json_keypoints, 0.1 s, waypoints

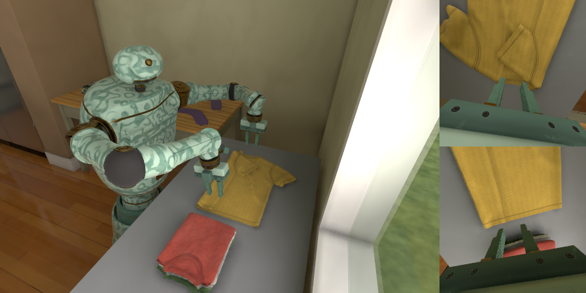R 476 -65 100, 13 1 -99, 99 8 13, 33. L 471 301 109, 0 0 -100, -100 -8 0, 33. Base. Camera 799 -646 710, -40 75 -53, 88 47 0
{"right": {"points": [459.5, -65.6, 219.3, 449.4, -67.1, 96.8, 501.7, -62.8, 103.9]}, "left": {"points": [471.1, 301.3, 228.6, 444.5, 298.8, 108.7, 496.9, 302.8, 108.5]}, "base": [0.0, 0.0, 0.000]}

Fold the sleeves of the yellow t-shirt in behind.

{"right": {"points": [509.6, -61.5, 222.6, 502.4, -62.7, 99.9, 554.5, -58.0, 108.2]}, "left": {"points": [533.1, 291.0, 234.6, 509.2, 288.3, 114.2, 561.7, 292.3, 115.2]}, "base": [-0.1, 0.1, 0.000]}
